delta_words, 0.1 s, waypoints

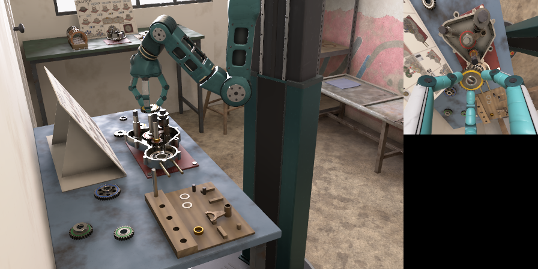R -175 456 1186, 0 100 0, 88 0 -48, 43, tips 0 -26 150, 27 16 152, -27 16 151. Base. Camera 1451, -1 43 90, 100 3 0

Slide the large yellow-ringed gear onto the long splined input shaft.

R right 10 down 12 away 30 cw 3 close 15t500515494i473484486m526485486 B500500500
